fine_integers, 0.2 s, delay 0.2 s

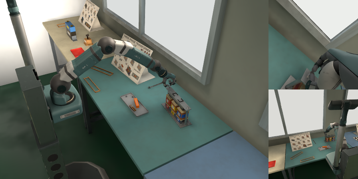R 762 -107 1008, 5 -5 -100, 99 -12 6, 2, tips 18 34 106, 18 58 108, 6 44 66. Base. Camera -128 -1201 1994, 39 71 -59, 87 -49 -1
76164,-10722,100840,23000,20379,93,184,1765,3449,10613,1829,5830,10773,629,4436,6618,0,0,0

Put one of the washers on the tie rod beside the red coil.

76197,-10577,100642,23001,20369,97,0,1763,3662,10521,1823,5597,10659,626,4390,6689,-3,0,2
